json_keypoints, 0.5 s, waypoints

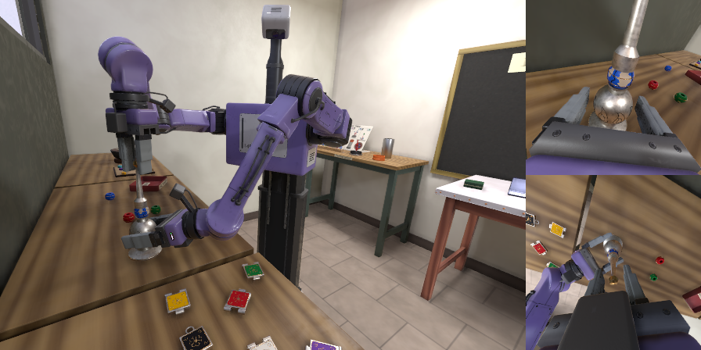R 586 -73 213, 0 0 -100, 7 -100 0, 36. L 586 -76 54, 30 -92 -26, -95 -31 0, 82. Base. Camera 913 399 343, -86 -43 -26, -46 89 4
{"right": {"points": [586.2, -73.1, 332.8, 584.1, -45.0, 212.8, 588.1, -101.3, 212.9]}, "left": {"points": [550.2, 33.9, 85.5, 538.0, -92.1, 54.3, 634.8, -60.2, 53.9]}, "base": [0.0, 0.0, 0.000]}

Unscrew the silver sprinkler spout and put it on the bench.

{"right": {"points": [585.4, -73.1, 331.5, 584.7, -62.8, 211.5, 586.0, -83.2, 211.5]}, "left": {"points": [550.4, 32.2, 84.9, 557.3, -87.5, 53.5, 616.2, -68.0, 53.4]}, "base": [0.0, 0.0, -0.001]}
